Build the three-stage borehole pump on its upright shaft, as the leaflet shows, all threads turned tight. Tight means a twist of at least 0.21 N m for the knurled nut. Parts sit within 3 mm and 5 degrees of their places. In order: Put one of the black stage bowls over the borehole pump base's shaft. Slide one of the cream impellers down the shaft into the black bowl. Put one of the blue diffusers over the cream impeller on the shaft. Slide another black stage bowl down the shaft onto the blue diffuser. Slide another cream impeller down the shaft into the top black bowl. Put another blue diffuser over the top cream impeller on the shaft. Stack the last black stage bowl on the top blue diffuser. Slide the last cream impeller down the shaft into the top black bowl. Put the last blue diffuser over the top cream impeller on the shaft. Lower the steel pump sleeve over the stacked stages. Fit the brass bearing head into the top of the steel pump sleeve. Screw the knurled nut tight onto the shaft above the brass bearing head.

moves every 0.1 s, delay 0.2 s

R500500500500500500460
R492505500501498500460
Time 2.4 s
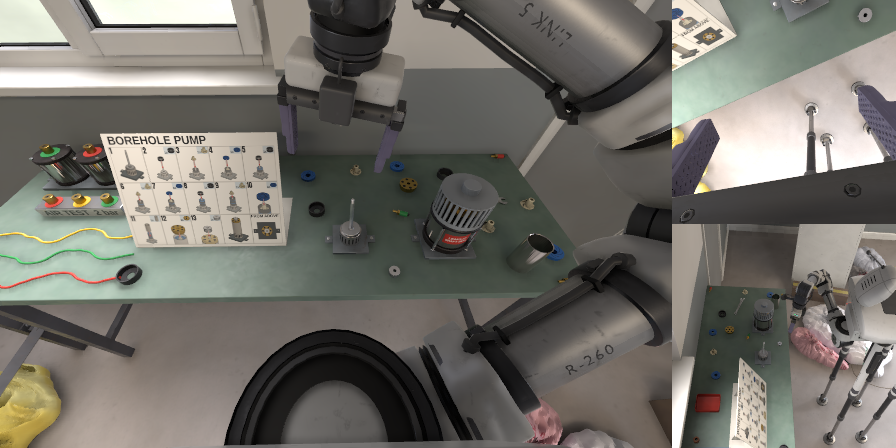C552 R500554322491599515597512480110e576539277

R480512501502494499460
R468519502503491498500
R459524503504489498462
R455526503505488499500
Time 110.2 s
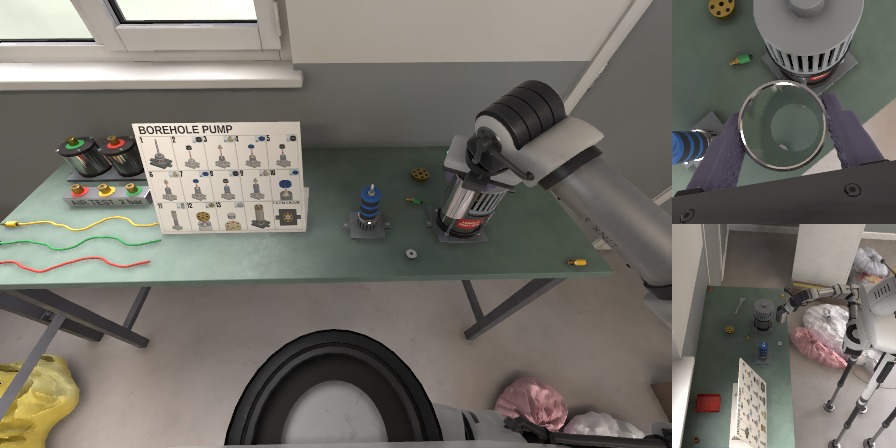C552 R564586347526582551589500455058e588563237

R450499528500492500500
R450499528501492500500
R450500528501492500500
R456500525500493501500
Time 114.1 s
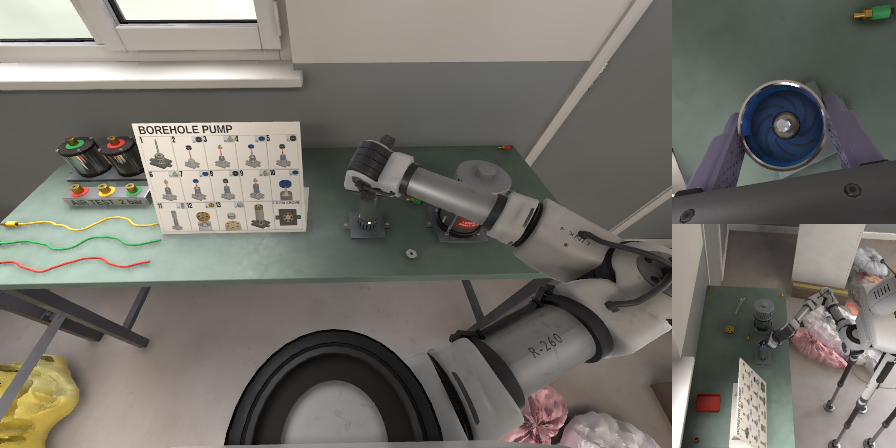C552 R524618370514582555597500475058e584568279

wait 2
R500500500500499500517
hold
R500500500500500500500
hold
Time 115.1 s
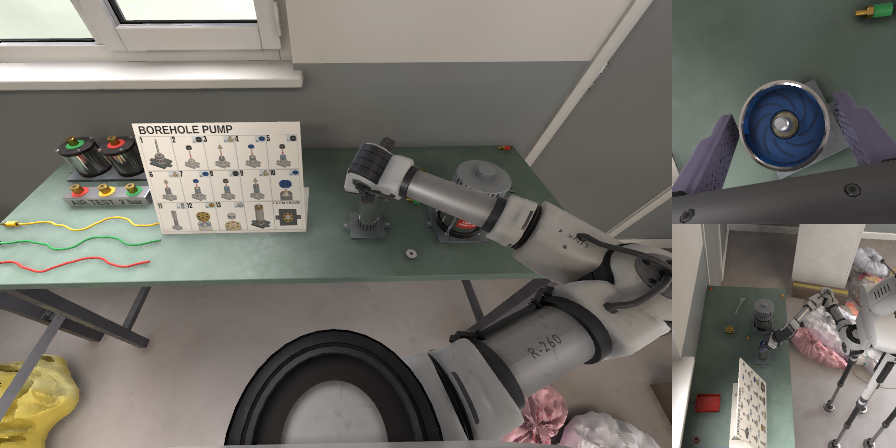C552 R524619370514582555597500476075e584569279

R506472506500504500500
R513473514500506500500
R522485523500508500500
R529500530500510500500
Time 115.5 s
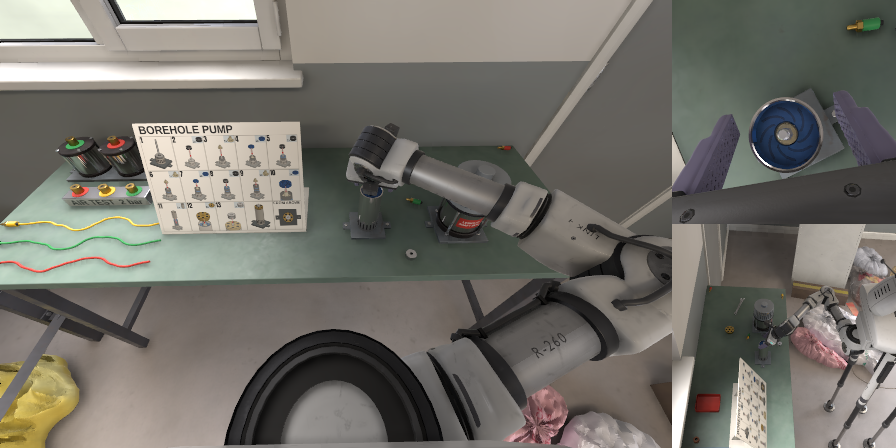C552 R526610372516582555596500472075e584565279

R533512535500511500500
R533517536501511500500
R533519535501511499500
R533520534501511499500
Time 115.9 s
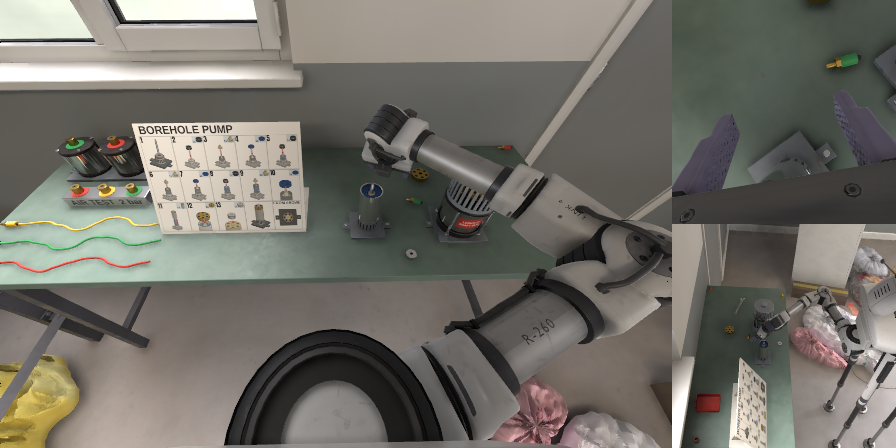C552 R538611386524582551591500458075e582564284

R533520535501511500500
R533521535500511500500
R533520535500511499500
R533520535501511499500
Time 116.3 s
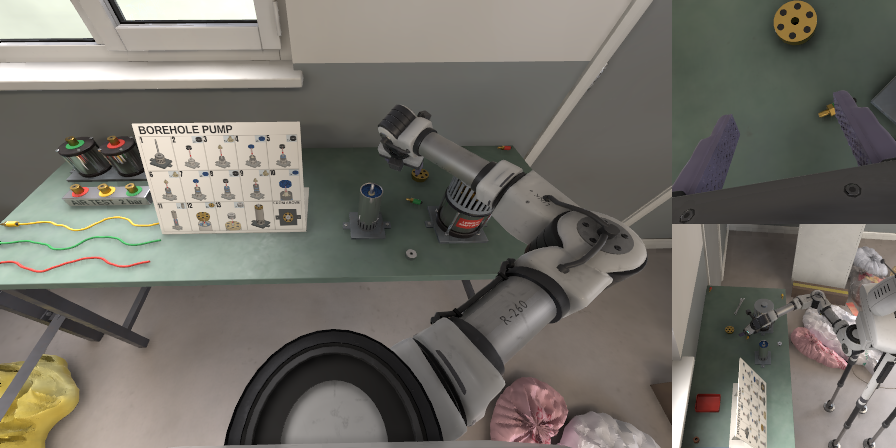C552 R553619401532582548583500444075e578569292

R533520534501511499500
R532520533501510500500
R528518530501509500500
R523514524501508499500
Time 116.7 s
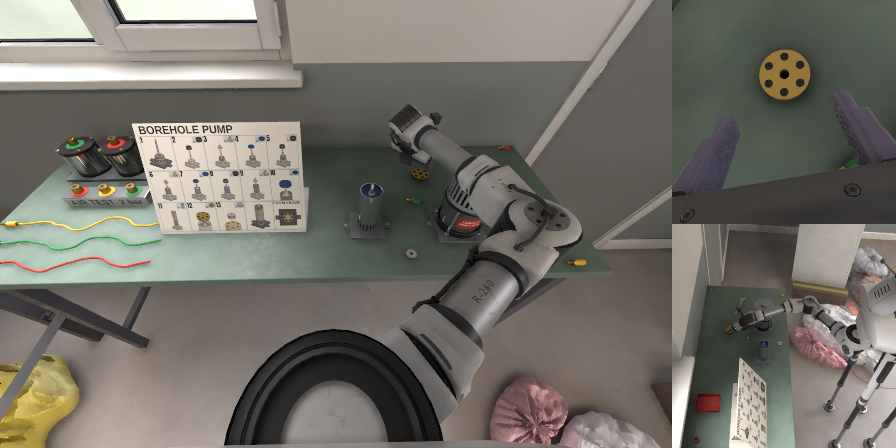C552 R567628416540582542572500431075e571575303

R514509516500505499500
R506504507
hold
hold
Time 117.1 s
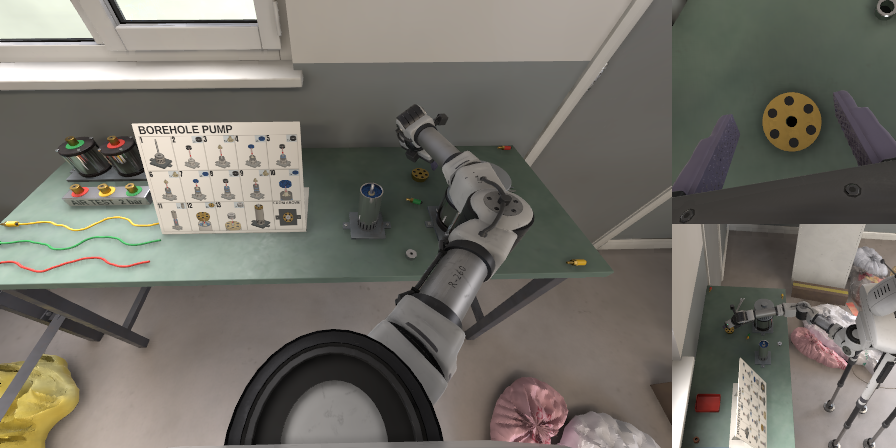C552 R576633425544582538565500424075e562579312

hold
R501509500
R502519501501500500500
R501524501
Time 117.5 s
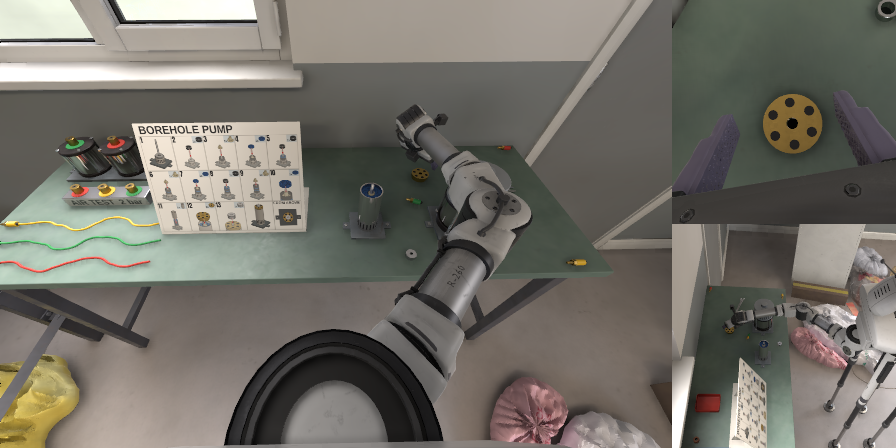C552 R576633425544581538566500424075e562579313

R500523500
R500518500
R500514500
hold
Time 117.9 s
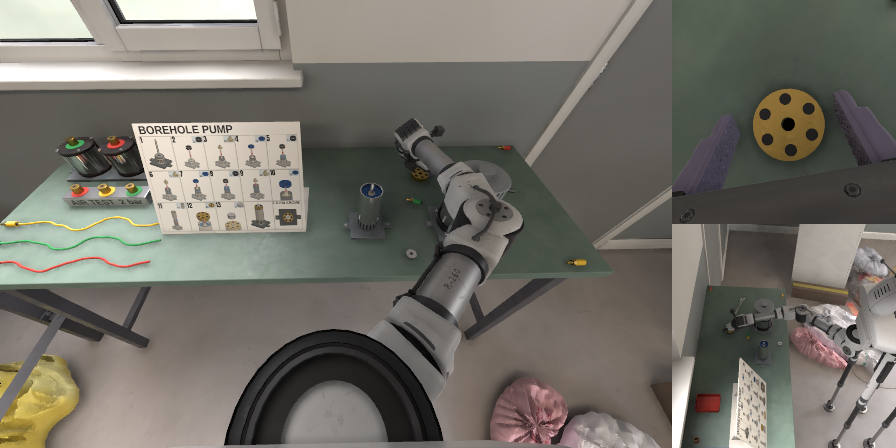C552 R576642425544581539565500424075e562583313

R500502500
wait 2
R500500500500500500460
R500500500500500500460
R500499500500500500460
hold
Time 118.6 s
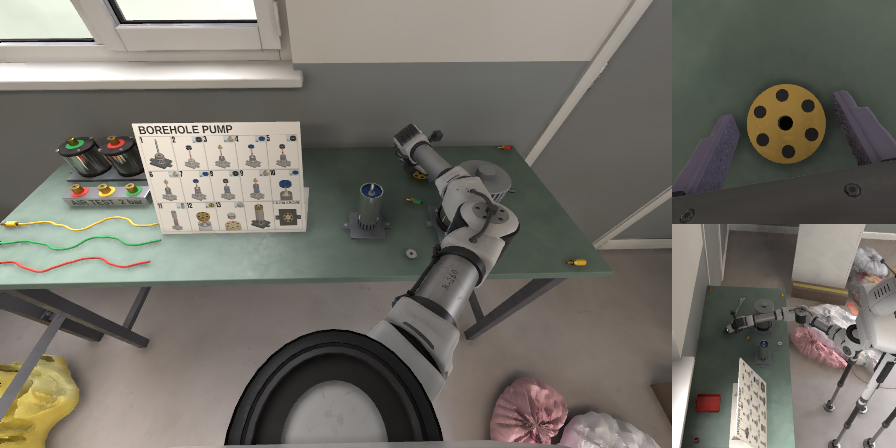C552 R576645425544581539565500424075e561585313

R500500500500500500460
R500500500500500500490
R497493497500500500490
R492481492500499500490
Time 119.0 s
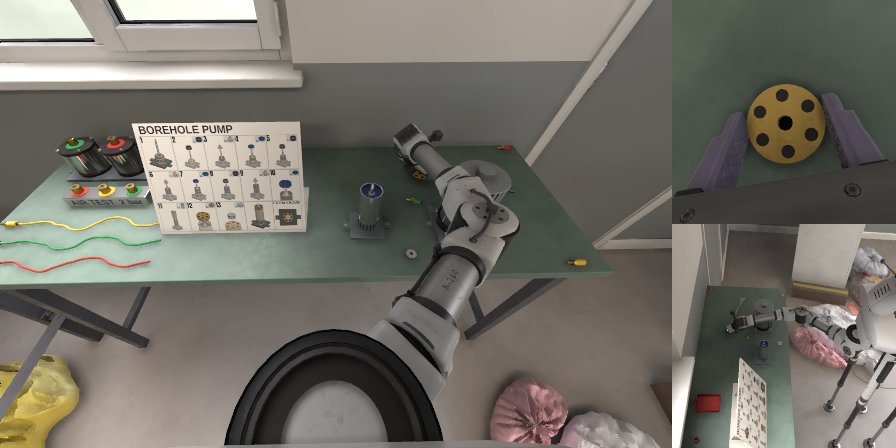C552 R576645425544581539565500424058e561585313

R487469485500498500500
R482462477500497500500
R480462470500496500500
R480465465500495500500
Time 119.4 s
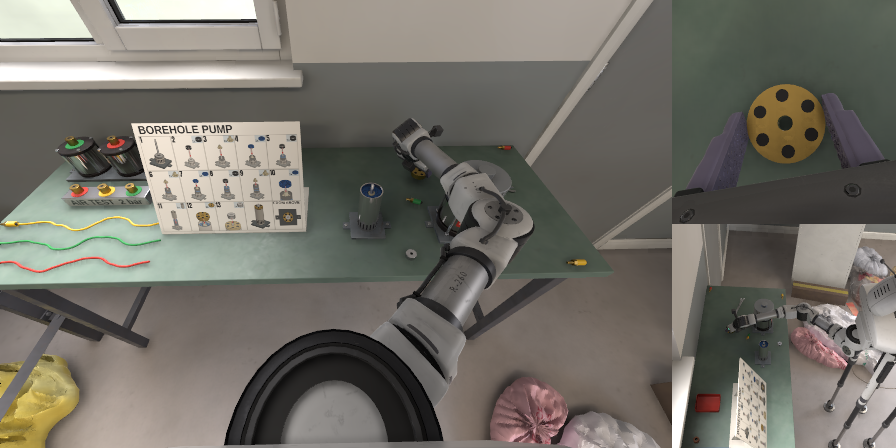C552 R573638421543581539567500425058e565581310

R480468462500494500500
R479470461500493500500
R479470460500493500500
R479470460500493500500e514479471
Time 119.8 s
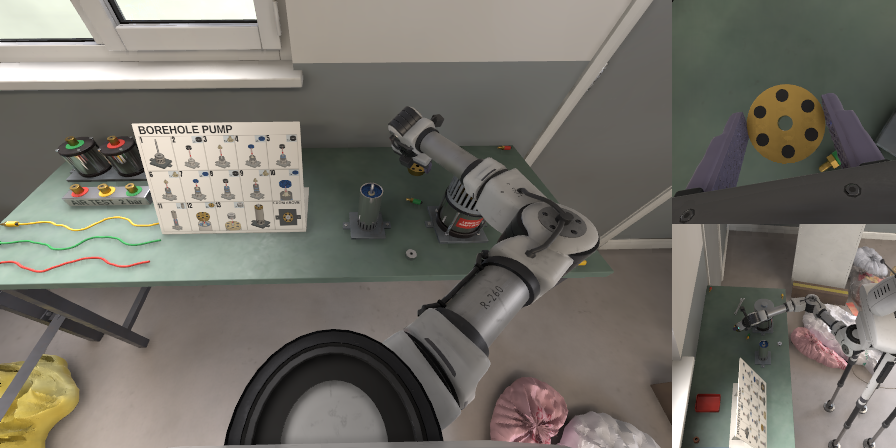C552 R564624407540581543572500431058e574573298

R478471461499493500500
R475474461499493500500
R471477462500493500500
R468479463500492500500
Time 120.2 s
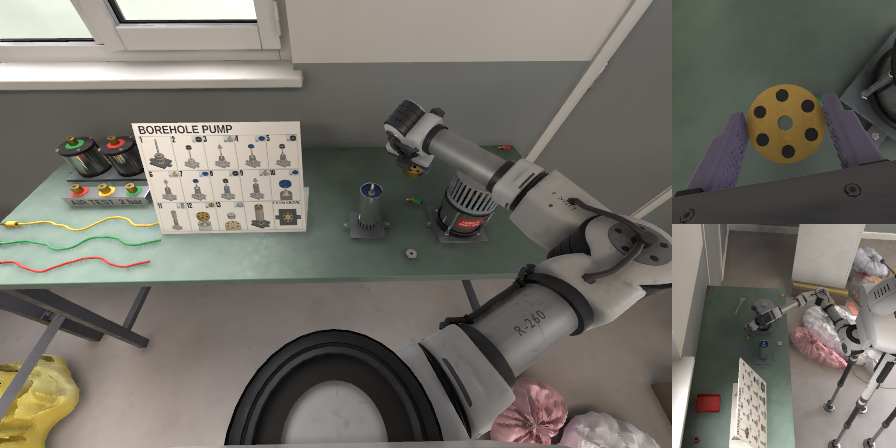C552 R555611390536581547579500439058e581564285

R464483464500492500500
R461486465500493500500
R459490467499493500500
R457493469499493501500
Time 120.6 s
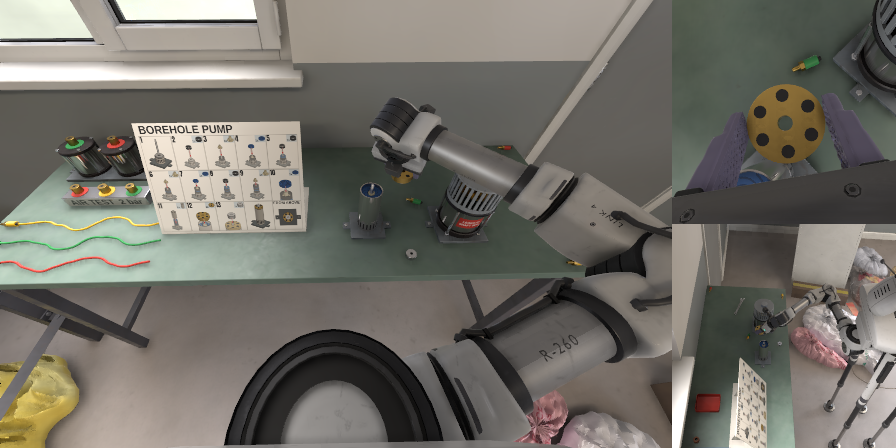C552 R541603374531581550585500448058e583559277

R461496474500494501500
R468498480500495500500
R479500488500497500500
R490500495
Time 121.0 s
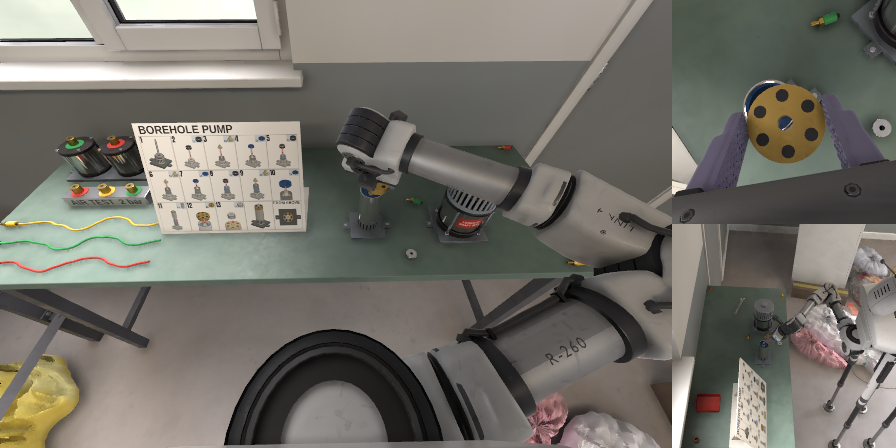C552 R524600361525581553590500456058e582556277

hold
hold
R506499513500499500500
R512499526500499501500
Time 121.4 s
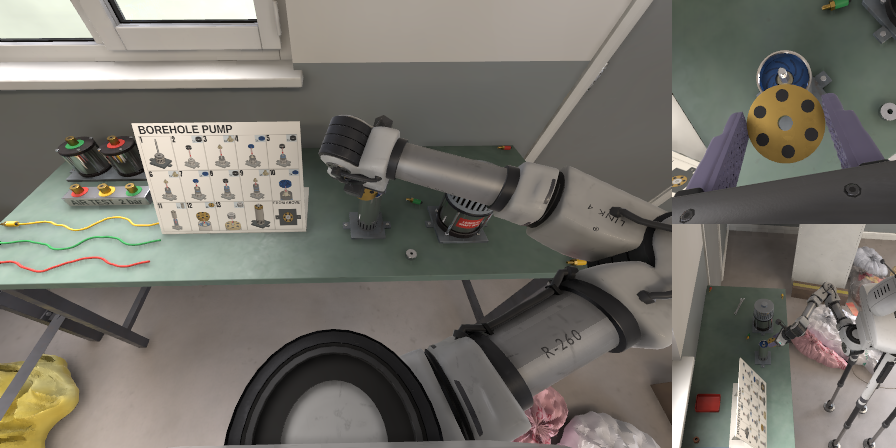C552 R518600358524581553591500459058e581555279

R513500527
R510501521
R506504513
R503507506
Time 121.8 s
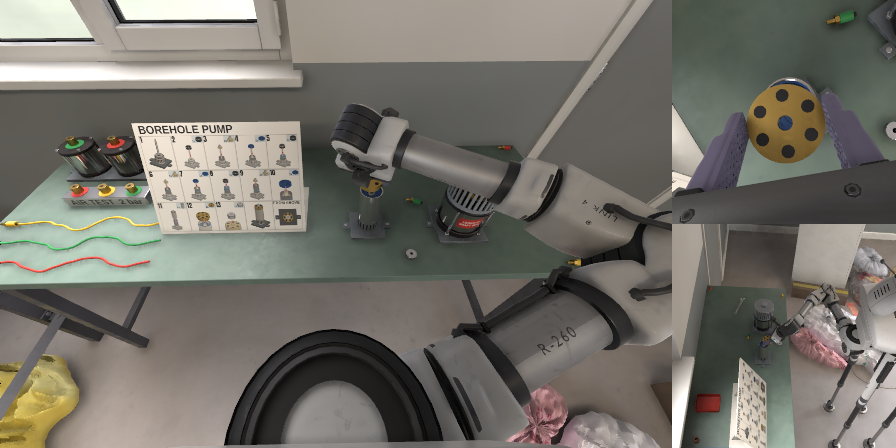C552 R522600366523582553591501459058e581557280

R501505502
hold
hold
hold
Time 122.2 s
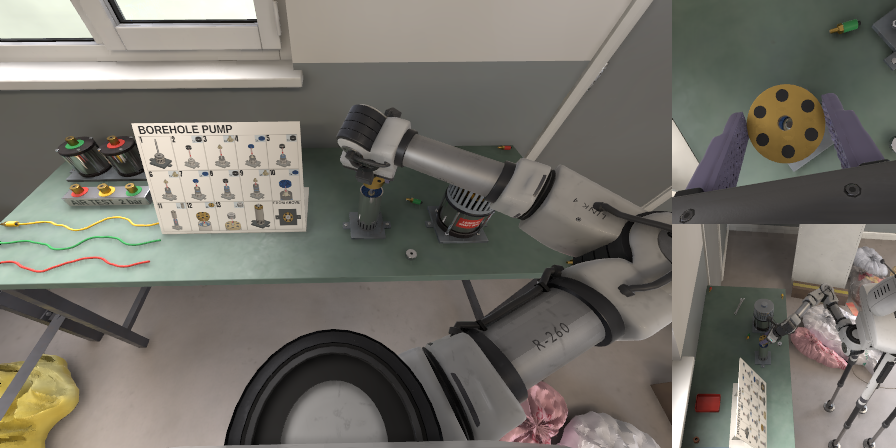C552 R524602370523581553591501460058e581558282

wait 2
R500500500
R500502500
R500504500
R499504499
R499504499
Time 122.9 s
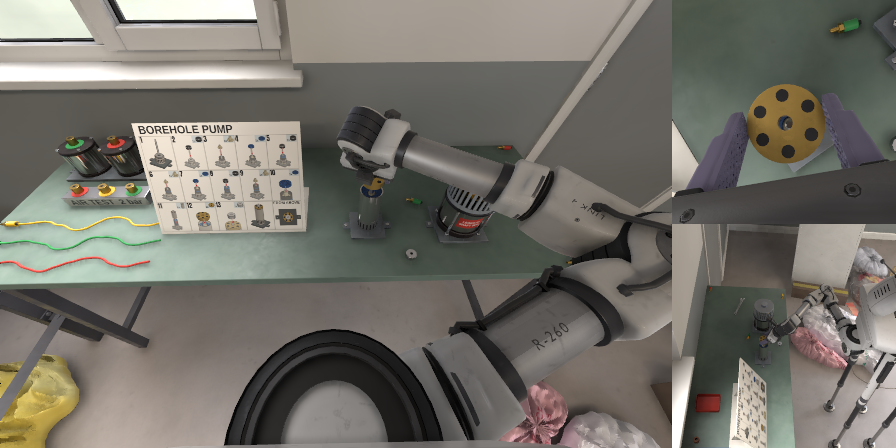C552 R524603370523581553591501460058e581558282

R500505500
R500505500
R500505500
R500505499
